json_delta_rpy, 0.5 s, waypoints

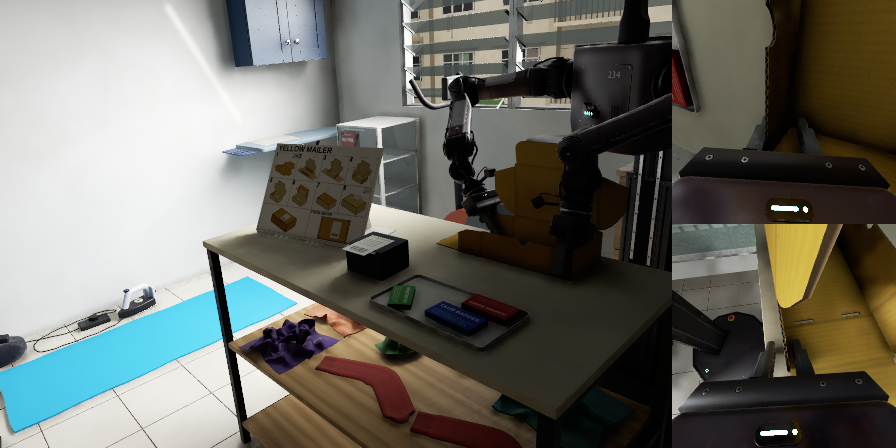R 389 -76 818, -18 66 -73, 95 30 4, 24. L 432 221 824, 33 17 -93, -86 -35 -36, 37. Base. Camera 1218 1077 1337, -27 -91 -32, -95 32 -9

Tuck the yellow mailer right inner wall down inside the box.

{"right": {"position": {"x": 10.9, "y": -22.2, "z": 31.7}, "rotation": {"roll": -0.8, "pitch": 0.7, "yaw": 5.5}}, "left": {"position": {"x": 6.0, "y": -12.4, "z": 1.9}, "rotation": {"roll": -5.6, "pitch": 7.3, "yaw": -0.1}, "grip": 0.30}, "base": {"forward": -0.1, "left": 0.0, "turn_left": 0.0}}
